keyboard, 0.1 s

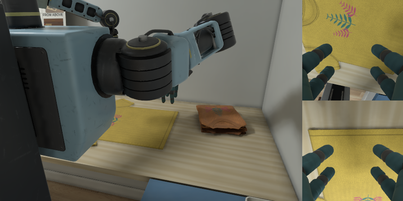R 74 345 883, 0 100 0, -28 0 -96, 52, tips 19 -33 131, 19 35 131, -19 35 131, -19 -35 131. L -159 246 877, 0 100 -1, 100 0 0, 52, tips 19 33 131, 19 -35 132, -19 -35 132, -19 35 132. Base. Camera 465, -1 38 93, 100 2 0

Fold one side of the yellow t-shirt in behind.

R> f3 w1 x7 index 0 -3 0 middle 0 -3 0 ring 0 3 0 L> a4 f4 w6 q3 x7 thumb 0 -1 0 index 0 3 0 middle 0 3 0 ring 0 -3 0
